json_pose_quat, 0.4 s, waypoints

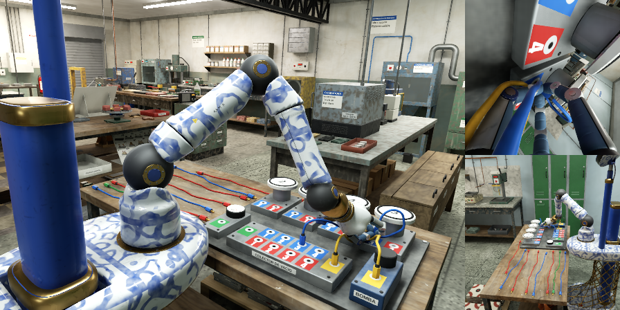R 525 -370 922, 77 -28 -58, 55 -16 82, 4, tips 0 -6 144, 5 5 146, -16 3 145. Base. Camera -373 -605 1363, 74 62 -26, 64 -76 3
{"arm": {"position": [0.525, -0.370, 0.922], "rotation": [0.382, 0.718, 0.522, 0.258], "gripper": 0.004, "thumb": [0.000, -0.006, 0.144], "index": [0.005, 0.005, 0.146], "middle": [-0.016, 0.003, 0.145]}, "base": [0.000, 0.000, 0.000]}

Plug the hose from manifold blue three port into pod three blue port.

{"arm": {"position": [0.524, -0.369, 0.916], "gripper": 0.000, "thumb": [0.000, 0.003, 0.138], "index": [-0.012, -0.007, 0.133], "middle": [0.002, -0.001, 0.136]}}
